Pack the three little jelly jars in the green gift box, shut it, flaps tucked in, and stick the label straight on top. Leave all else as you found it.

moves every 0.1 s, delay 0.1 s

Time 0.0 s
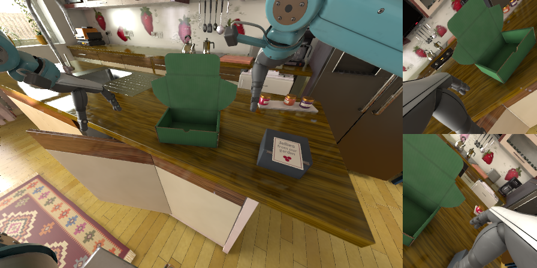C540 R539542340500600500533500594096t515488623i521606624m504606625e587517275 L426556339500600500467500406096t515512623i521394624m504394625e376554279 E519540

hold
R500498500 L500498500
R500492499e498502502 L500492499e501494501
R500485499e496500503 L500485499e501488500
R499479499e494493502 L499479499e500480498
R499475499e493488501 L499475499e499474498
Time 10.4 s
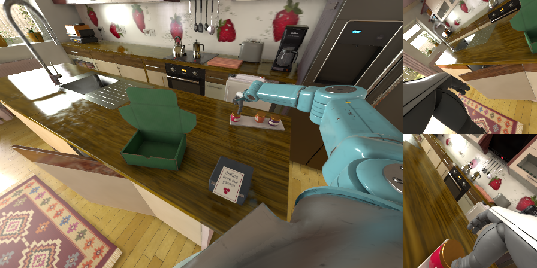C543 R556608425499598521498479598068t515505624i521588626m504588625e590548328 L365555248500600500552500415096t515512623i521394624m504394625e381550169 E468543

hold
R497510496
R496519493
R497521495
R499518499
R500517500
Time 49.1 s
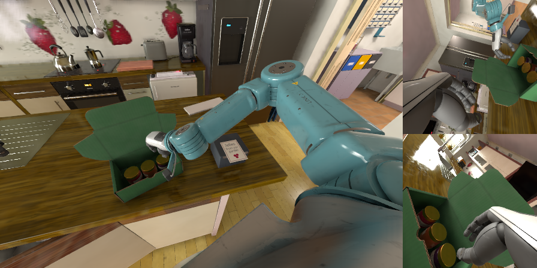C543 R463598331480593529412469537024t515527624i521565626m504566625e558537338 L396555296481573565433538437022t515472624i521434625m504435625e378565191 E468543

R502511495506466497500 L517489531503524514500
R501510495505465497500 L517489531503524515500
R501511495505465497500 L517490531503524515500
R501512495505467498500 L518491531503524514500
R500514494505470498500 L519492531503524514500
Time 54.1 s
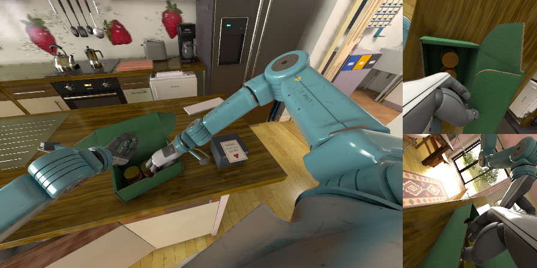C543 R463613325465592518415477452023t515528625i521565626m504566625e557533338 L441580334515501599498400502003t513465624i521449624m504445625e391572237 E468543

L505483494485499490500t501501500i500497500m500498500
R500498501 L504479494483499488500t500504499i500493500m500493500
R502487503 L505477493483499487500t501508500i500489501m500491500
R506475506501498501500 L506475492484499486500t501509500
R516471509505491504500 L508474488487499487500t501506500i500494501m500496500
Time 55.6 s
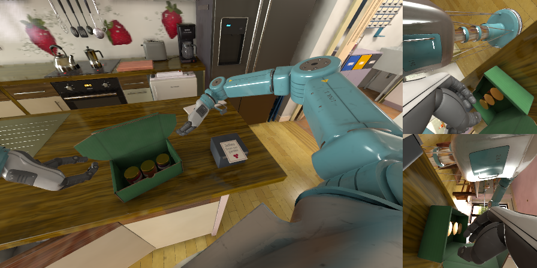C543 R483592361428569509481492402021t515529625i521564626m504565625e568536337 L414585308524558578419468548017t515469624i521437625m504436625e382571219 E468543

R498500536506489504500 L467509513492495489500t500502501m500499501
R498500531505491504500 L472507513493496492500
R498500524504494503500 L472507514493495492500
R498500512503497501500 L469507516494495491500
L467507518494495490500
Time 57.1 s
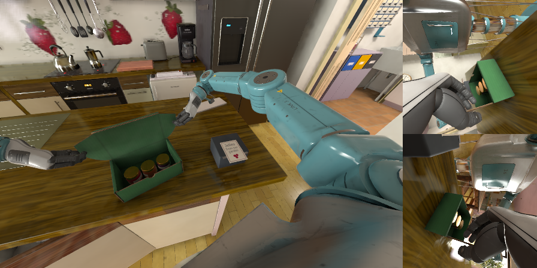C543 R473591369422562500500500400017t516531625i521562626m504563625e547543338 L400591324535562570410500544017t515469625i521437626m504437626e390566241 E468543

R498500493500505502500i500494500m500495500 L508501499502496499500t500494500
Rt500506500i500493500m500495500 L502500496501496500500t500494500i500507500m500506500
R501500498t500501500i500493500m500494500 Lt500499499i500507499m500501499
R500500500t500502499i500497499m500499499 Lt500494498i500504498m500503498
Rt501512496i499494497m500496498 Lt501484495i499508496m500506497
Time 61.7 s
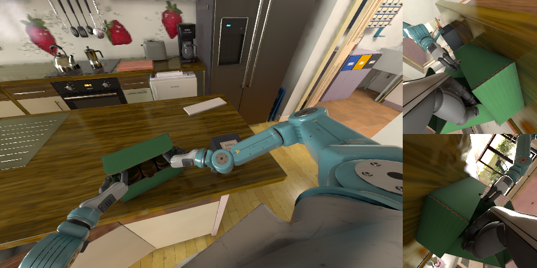C543 R472605341446520582416499445000t515541623i522553625m505554624e582564329 L426606313450519585414500449000t515460623i520447625m504447623e410606193 E468543

Lt501491497i498507497m500502500
L499503501t498499499i494499500m500499500
Lt498500499i495497500m500498500
L499501501t500501500i498497500m500498500
Lt500501500i499497500m500497500
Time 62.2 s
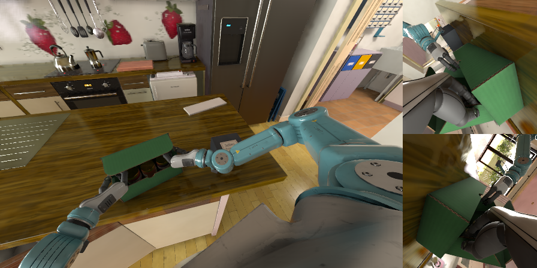C543 R472606341446520582416500445000t515541623i522553625m505554624e583564328 L426606313450520584414500449002t515462623i521446625m504446624e409606193 E468543

L499500500t500502500i499496500m500497500
hold
hold
hold
hold
L505500491
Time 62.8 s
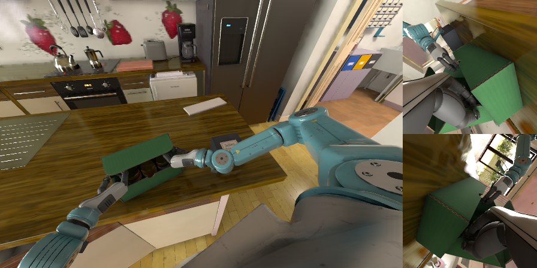C543 R472606341446520582416500445000t515541623i522553625m505554624e583564328 L426606313450520584414500449008t515465623i520442625m504442624e409606193 E468543

L512500479
L517500470
L517500469i500499500
L509498469499498498500t500501501i501498501m500498501
L497496469498496495500t500503500i501497500m500497501
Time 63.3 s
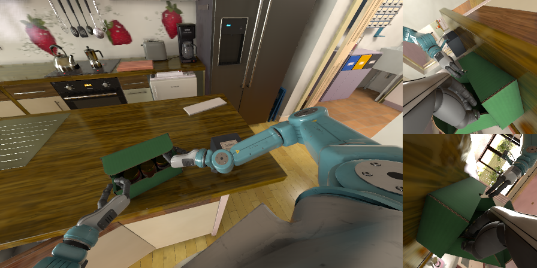C543 R472606341446520582416500445000t515541623i522553625m505554624e583564328 L433606300450521584414500449008t515465623i520441625m504442624e415606179 E468543

Rt504520491i498483492m500497499 L479493471496494491500t500509500i501492500m500491501
L463491475495491488500t500513501i500487500m500486501
L457486490494489485500t500517501i500484501m500484501
Ri500481490 L458480509493487483500t500518500i500483500m500483500
L463475527493486483500t500518500i500483500m500482500e483508547
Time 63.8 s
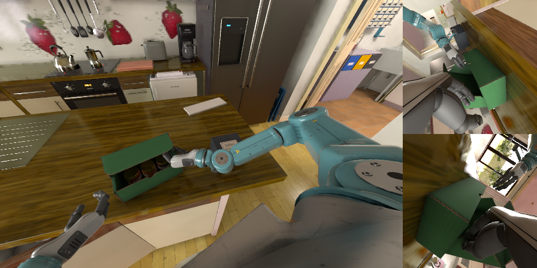C543 R472606341446520582416500445000t514541623i519553625m504554624e583564329 L418601289445539574424512436041t515481625i521425626m504425626e407599173 E468543

L470474538493487483500e487512566
Ri498483492 L482470541492486481500
L494465539491485479500m500498500
Ri497485492 L507463534490484478500
Ri495486493 L516463529490483478500
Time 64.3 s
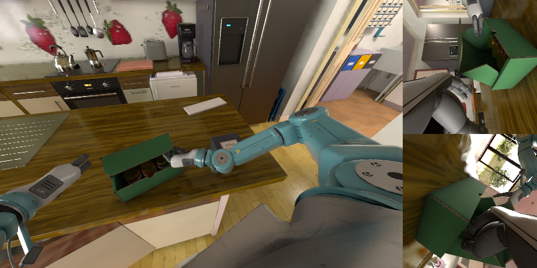C543 R472605341446520582416499445000t516540623i524553625m504554624e583564328 L407586307448568551450524416071t515496625i521411626m504410625e405601215 E468543

L525467525490483478500
Ri499482491 L531473523491483477500e517471568
Rt506520491i501480490 L539482521491484478500e511468552
L544491518491485480500e509469540
L547500515492486481500e509474530
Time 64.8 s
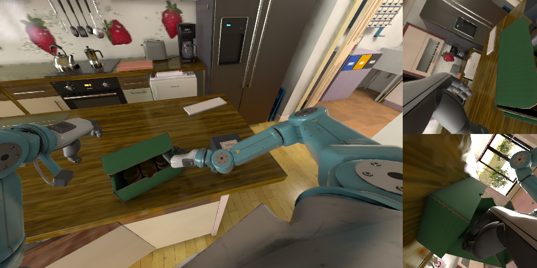C543 R472605341446520582416500445000t515541623i520553625m504554624e583564328 L425573319470593523488520403071t515496625i521411626m504410625e412586249 E468543

Ri498483491 L549506513493487482500e510480524
L549509512493488483500e512482521
Rt504520491i497485492 L548510512494488484500e513483519
Ri495487494 L533510511496491488500e507488511
L512510508e499495502
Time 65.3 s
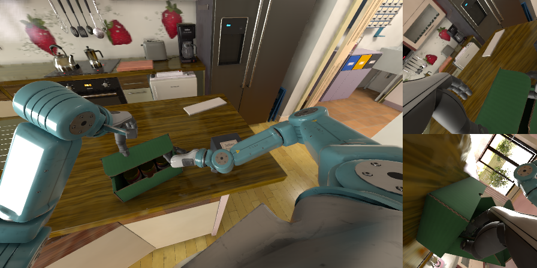C543 R472605341446519582416499445000t518540623i528552624m504554624e582564328 L452577325496600506515506401071t515496625i521411626m504410625e418577259 E468543

L499511505e493500497
Ri495485493 L497511503e492502495
L499512501e493502495
Ri496483492 L499512500e493502494
L499509500e495502496
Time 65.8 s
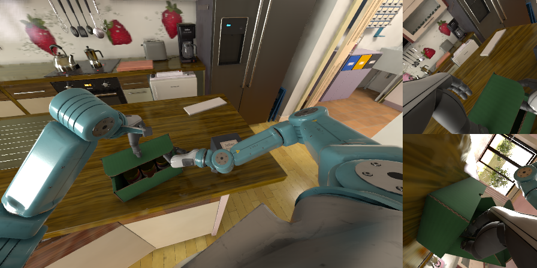C543 R472606341446520582416500445000t516541623i523553625m504555624e583564328 L453583327499600505517505402071t515496625i521411626m504410625e414577257 E468543

Ri498481491 Lt501501500e498501498
Ri502479490
hold
Ri499481491 L500501500
hold
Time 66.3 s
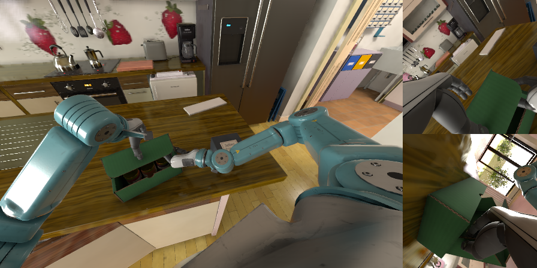C543 R472606341446520582416500445000t515541623i521553625m504555624e583564328 L453584327499600505517505402071t515496625i521411626m504410625e414577257 E468543

L500501500
L500502500
hold
Lt501501499
hold
hold
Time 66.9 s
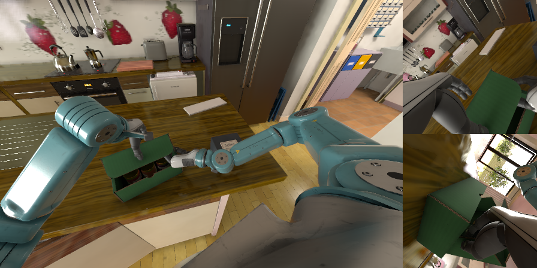C543 R472606341446520582416500445000t516541623i521553625m504554624e583564328 L453585327499600505517505402071t515496624i521411626m504410625e414577257 E468543

R500500501t503513495i499488494m500498499
Rt501503499i500497499m500499500
Rt500499500i500501500m500501500
R502500499t500499500i499501500m500502500 L500500501t500501501
R508500489t500499500i499502500m500502500e506498498
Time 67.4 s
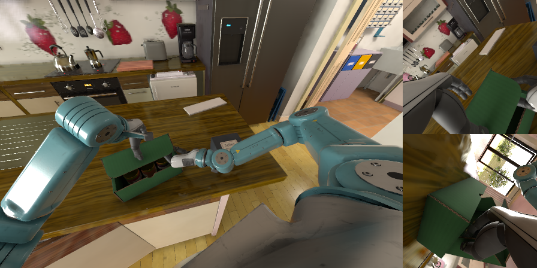C543 R472606341446520582416500445002t516539623i522555625m504556624e583564328 L453585327499600505517505402072t515497624i521411626m504410625e414577257 E468543

R516501477t500498500i500502500m500503500e510499495
R520500471t500497500i500503500e513500493
R518500472i500504500e513503492 Lt500499500
R511500483t500497501m500502501e512508490 Lt500499500
Re511513488 Lt500499500
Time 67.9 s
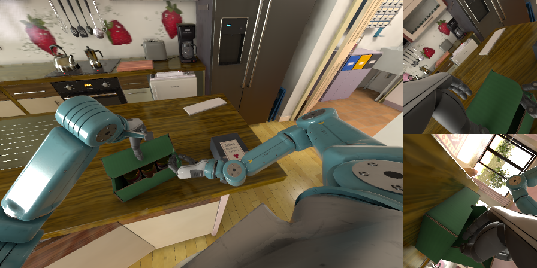C543 R481606329446520582416500445009t515535624i521559625m504559625e589565325 L453584327499600505517505402072t515497624i521411626m504410625e414577257 E468543

Rt500498501i500501500e510515487 Lt500498500
Ri500501500m500501500e509516486
Rt500499500e509516486
Re508516486
Re507516485
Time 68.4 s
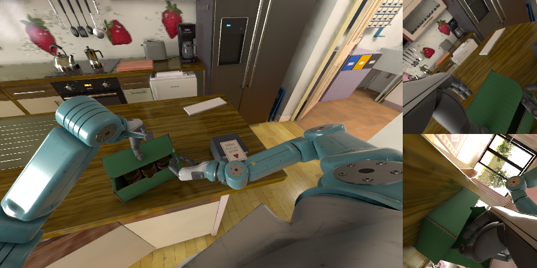C543 R481606329446520582416500445013t515533624i521561625m504561625e594573317 L453584327499600505517505402071t515496624i521411626m504410625e414577257 E468543

Re506515485
Re505515485
Re504516484
Re504516483
Re503516483
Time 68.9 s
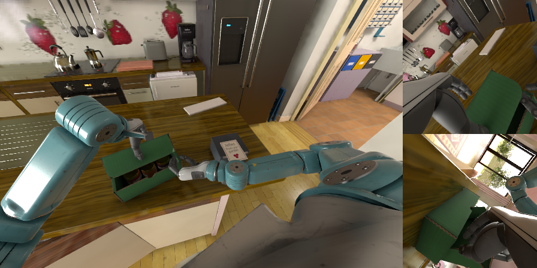C543 R481606329446520582416500445013t515533624i521561625m504561625e597582309 L453584327499600505517505402071t515496624i521411626m504410625e414577257 E468543

Re502515483
Re501515483
Re501515483
Re500514483
Re499513483
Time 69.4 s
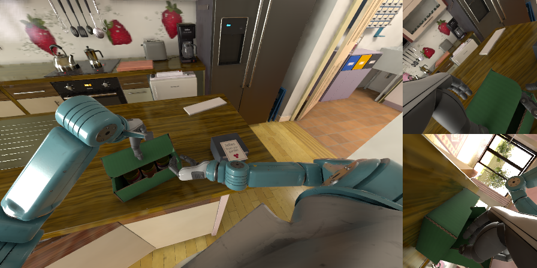C543 R481606329446520582416499445013t515533624i521561625m504561625e598589300 L453584327499600505517505402071t515496624i521411626m504410625e414577257 E468543

Re498513483
Re498513484
Rt500499500i500501500m500501500e497512484
R508498498499500498500t500494500i500506500m500506500
R521495495496500496500t500488500i500512500m500512500e519484497
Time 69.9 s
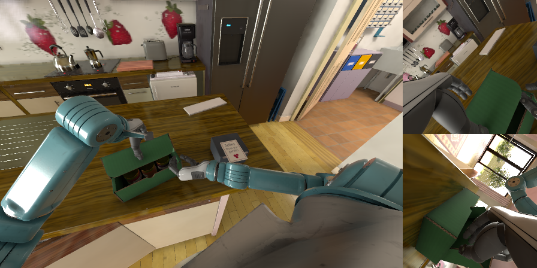C543 R482606329446521582416500445017t515531624i521562625m504563625e599594293 L453585327499600505517505402071t515496624i521411626m504410625e414577257 E468543

R531489503491500494500t500484500i500516500m500516500
R536484518487499491500t500484500i500516500m500516500
R527484529485499489500m500510500
R512488533485500490500e502446536
R502491534486500490500e492470527
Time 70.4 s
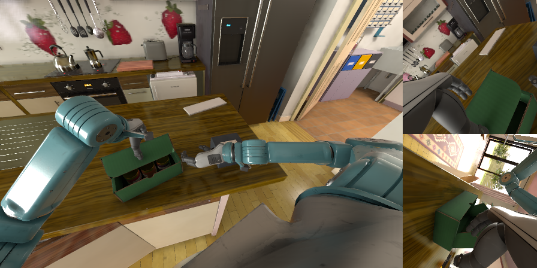C543 R496600338451547573417501444055t515512624i521582625m504582625e609565307 L453585327499600505517505402071t515496624i521411626m504410625e414577257 E468543

R494493537486500490500e481493525
R482495542485500490500e466513529
R471496544483499490500
R467496544483498489500 Lt501500500
R468496543484499489500
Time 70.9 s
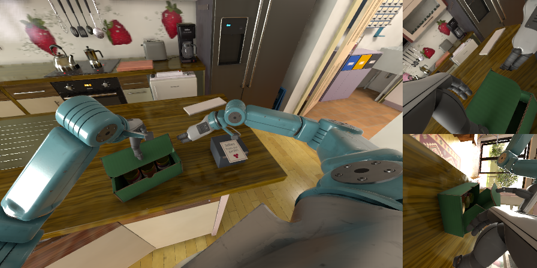C543 R486598359462574555418501443056t515511624i521582625m504582625e588570323 L453584327499600505517505402071t515496624i521411626m504410625e414577257 E468543

R469497544484499489500
R468499541485500490500
R465501532486500490500
R463504522488500490500
R459507505490500492500
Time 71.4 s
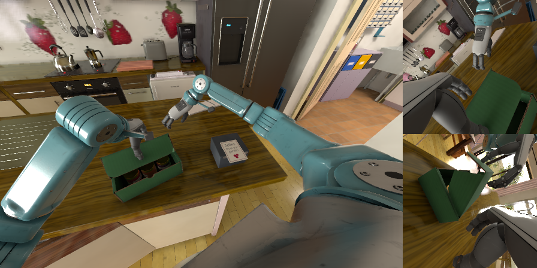C543 R468599377476592531420500440056t515511624i521582625m504582625e551566335 L453584327499600505517505402071t515496624i521411626m504410625e414577257 E468543

R455510489492501494500
R455513479494501495500
R457513476495501495500
R457512475495500496500 Lt499500500
R461511476495500496500
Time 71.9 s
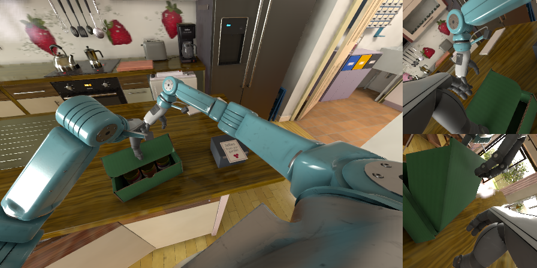C543 R447604368485597520420500440056t515511624i521582625m504582625e529562332 L453584327499600505517505402071t515496624i521411626m504410625e414577257 E468543

R476507485
hold
hold
hold
hold
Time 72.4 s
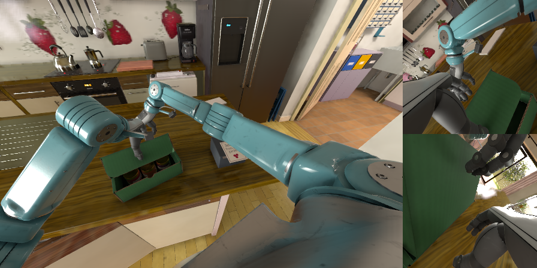C543 R439607362488598517420500440056t515511624i521582625m504582625e517560327 L453584327499600505517505402071t515496624i521411626m504410625e414577257 E468543

hold
R499500500
R499501501
Lt501500500
hold
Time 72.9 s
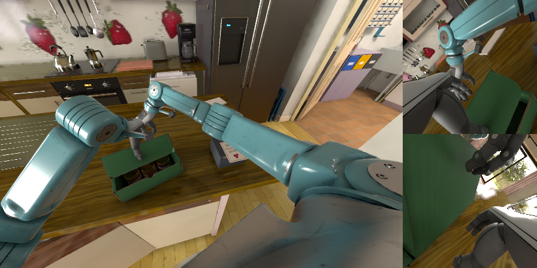C543 R439607362488598517420500440056t515511624i521582625m504582625e516560327 L453584327499600505517505402071t515496624i521411626m504410625e414577257 E468543

hold
R500501499
R498507493
R497513487 L500501500
R496516484500501500500 L501505498502500500500e495502495
R497514485 L502509496504500501500t500500501e491504491
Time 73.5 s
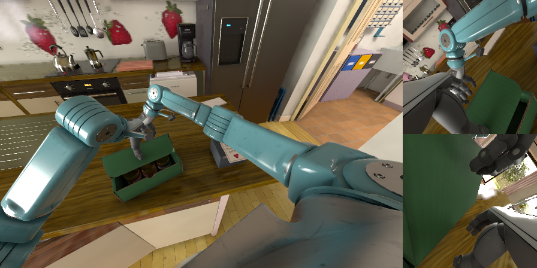C543 R438610359488598517420500440056t515511624i521582625m504582625e519565327 L453585327499600505517506402071t515496624i521411626m504410625e413578256 E468543

R500510488 L502511495506500501500e490506490
R503506490e511507503 L502511495506501501500e491507489
R503503495 L501513497506501501500t499500500e493509488
R502501498 L500514499506500501500
L499515500506500501500t499499499
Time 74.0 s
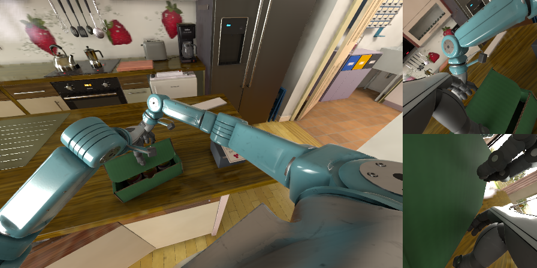C543 R438614354488598517419500441056t515511624i521583625m504582625e523568327 L453591325497599516516516403072t515497625i521411626m504410625e409582251 E468543

L498515503506500501500
L496516506
L495515507
L496510505
L498504502t499497500
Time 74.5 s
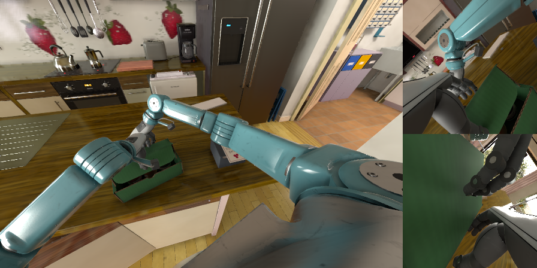C543 R438614354488598517419500441056t515511624i521582625m504582625e523568328 L452598327496598522516522404073t515498624i521411626m504410625e409585247 E468543

Ri501499500
L499501501t499496500
L499502501501500500500
L501506498503501500500t499496501
L503510494504501501500
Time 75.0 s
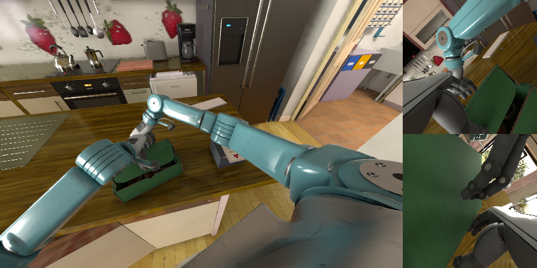C543 R438614354488598517419500441056t515511624i521582625m504582625e523568327 L452599327496597523515524404072t515497624i521411626m504410625e408586246 E468543

L503512492502500501500t499496501
L504513493498500500500
Ri502500500 L504514495492500498500
L504515496487500498500
L503517497485500498500t499498500
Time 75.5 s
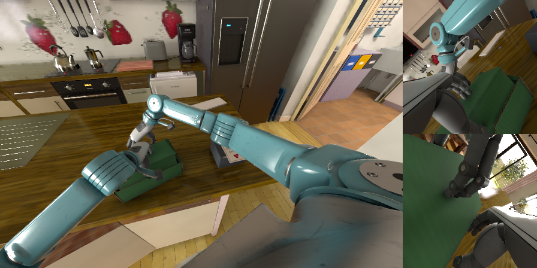C543 R438614354488598517419500441056t515511624i521582625m504582625e523568328 L455605323497599516516516403072t515496625i521409625m504409625e410589245 E468543

Ri501501500 L503516497485500498500t500495500i500503500m500502500
L502511498490501498500t500492500i500505500m500504500
Lt501492500i500506500m500506500
Ri499500500 Lt500505500i500498500m501502501
hold
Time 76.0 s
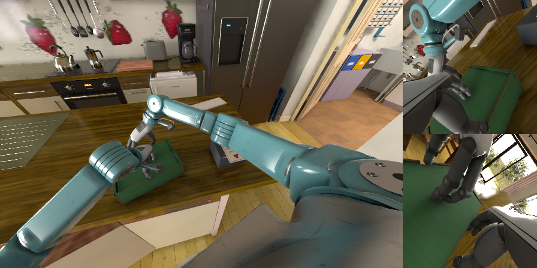C543 R438614354488598517419500441056t515511624i522582625m504582625e523568328 L455609322499600504515504401063t515489625i521413625m503409625e412588247 E468543

Li501496500
L501504499
R500498502t500503500i500497500m500497500 L501503499t500503500i500498500m501500501
R501488506500502501500t500509500i500491500m500492500 L501498499
R504478510500505503500t500512500i500488500m500488500 L500492500t500499500i500503500m501504501
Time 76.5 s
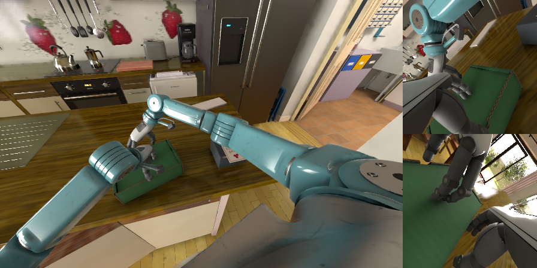C543 R438614354488598517419500441053t515513624i521581625m504581625e523568328 L455608322499600503515504401074t515497625i521409626m504408625e412588247 E468543

R517481509500511507500t500511500i500488500m500488500 L498485501498502500500t500492500i500509500m500509500e496489507
R530489504500517511500t500501500i500499500m500499500 L495481500499504500500t500490500i500511500m500512500
R539495501500520513500t500499500i500499500m500499500 L487484499500510500500t500491500i500512500m500512500
R540495500500521514500t500503500i500497500m500497500 L478490498500518500500t500491500i500505500m500505500
R539496498499521514500 L471495498500522499500t500492500i500505500m500505500
